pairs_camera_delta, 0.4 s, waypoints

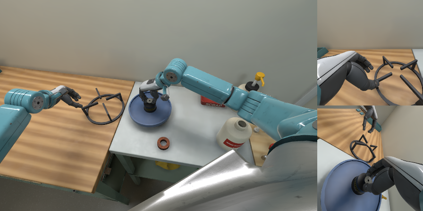R -43 -22 669, 0 62 79, -90 -35 27, 18, tips 13 28 124, 24 60 124, 7 63 125. L -355 -18 641, 37 39 85, 51 68 -53, 37, tips 15 -21 124, 21 -72 125, 4 -73 125. Base. Head -28 52. Camera 607, 0 -62 -79

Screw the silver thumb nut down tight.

R: position x=+1 y=-2 z=+2 rotation rx=+0.2 ry=+15.0 rz=+19.1 grip=-15 thumb thumb_x=+6 thumb_y=+29 thumb_z=-11 index index_x=-2 index_y=-10 index_z=-4 middle middle_x=-2 middle_y=-16 middle_z=-7 | L: position x=+0 y=+0 z=+0 grip=-1 thumb thumb_x=+0 thumb_y=+1 thumb_z=+0 index index_x=+0 index_y=+0 index_z=+0 middle middle_x=+0 middle_y=+0 middle_z=+0 | base forward=+0 left=+0 turn_left=+0.0
